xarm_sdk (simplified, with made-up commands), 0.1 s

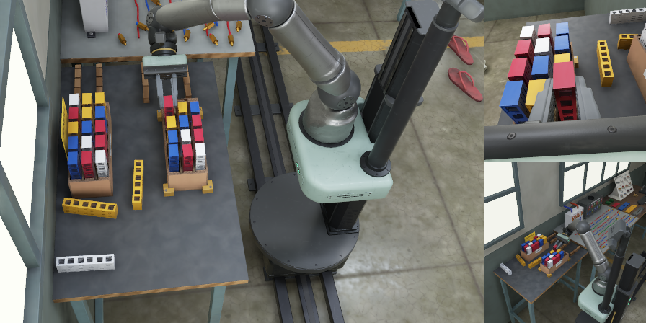R 502 24 962, -1 91 -42, 100 0 -2, 22. Base. Camera 562 994 2093, -16 -56 -81, -98 15 9
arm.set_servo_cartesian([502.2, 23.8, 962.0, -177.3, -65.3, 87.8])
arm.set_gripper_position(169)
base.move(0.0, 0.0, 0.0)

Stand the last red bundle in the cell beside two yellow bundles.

arm.set_servo_cartesian([502.1, 23.8, 941.0, -177.3, -65.3, 87.3])
arm.set_gripper_position(109)
base.move(0.0, -0.2, 0.0)
